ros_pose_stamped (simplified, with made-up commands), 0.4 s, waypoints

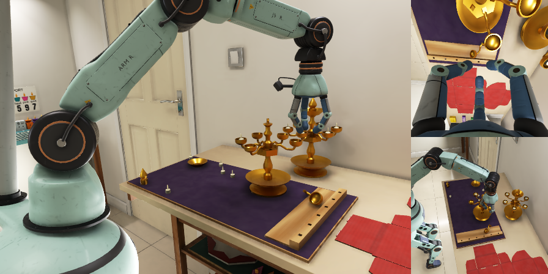R 482 -327 230, 1 2 -100, 87 -49 0, 30, tips 0 -23 146, 20 12 146, -20 11 146. Base. Camera -299 -571 418, 76 60 -25, 60 -79 -6
pose: {position: {x: 0.4820, y: -0.3266, z: 0.2301}, orientation: {x: -0.864, y: -0.503, z: -0.010, w: 0.008}}
gripper: {position: 0.0301}
thumb: {thumb_x: 0.0000, thumb_y: -0.0232, thumb_z: 0.1461}
index: {index_x: 0.0200, index_y: 0.0116, index_z: 0.1461}
middle: {middle_x: -0.0198, middle_y: 0.0115, middle_z: 0.1460}
base: {forward: 0.0000, left: 0.0000, turn_left: 0.000}

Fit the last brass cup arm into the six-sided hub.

pose: {position: {x: 0.4697, y: -0.3641, z: 0.1341}, orientation: {x: -0.817, y: -0.576, z: -0.003, w: 0.001}}
gripper: {position: 0.0316}
thumb: {thumb_x: 0.0000, thumb_y: -0.0236, thumb_z: 0.1463}
index: {index_x: 0.0210, index_y: 0.0124, index_z: 0.1462}
middle: {middle_x: -0.0206, middle_y: 0.0121, middle_z: 0.1462}
base: {forward: 0.0001, left: -0.0001, turn_left: 0.000}
